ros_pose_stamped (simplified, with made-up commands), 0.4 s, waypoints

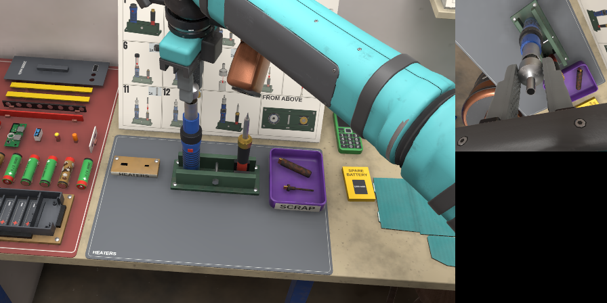R 794 30 237, 0 0 -100, 50 -86 -1, 25. Camera 291 373 814, 49 -42 -77, -60 -80 5
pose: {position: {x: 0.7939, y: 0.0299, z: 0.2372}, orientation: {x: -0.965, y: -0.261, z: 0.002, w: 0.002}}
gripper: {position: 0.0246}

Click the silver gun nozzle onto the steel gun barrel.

pose: {position: {x: 0.7939, y: 0.0305, z: 0.2272}, orientation: {x: -0.965, y: -0.262, z: 0.002, w: 0.002}}
gripper: {position: 0.0162}
